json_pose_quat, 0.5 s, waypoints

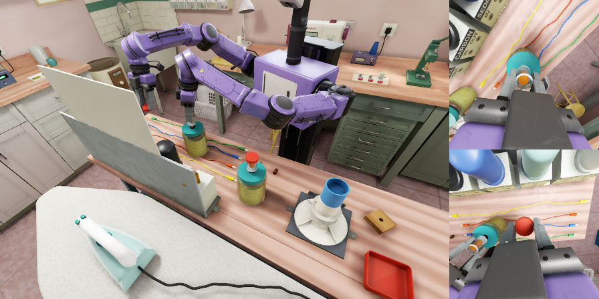R 659 -208 1098, 20 10 -97, 46 -89 0, 40. L 538 -89 1051, 14 -10 -98, -60 -80 0, 33. Camera 798 569 1508, -38 -62 -69, -81 59 -8
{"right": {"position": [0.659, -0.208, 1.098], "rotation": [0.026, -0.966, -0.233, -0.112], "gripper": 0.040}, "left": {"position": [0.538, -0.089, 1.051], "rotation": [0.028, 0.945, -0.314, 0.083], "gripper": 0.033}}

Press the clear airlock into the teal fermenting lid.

{"right": {"gripper": 0.030}, "left": {"position": [0.538, -0.089, 1.050], "gripper": 0.025}}
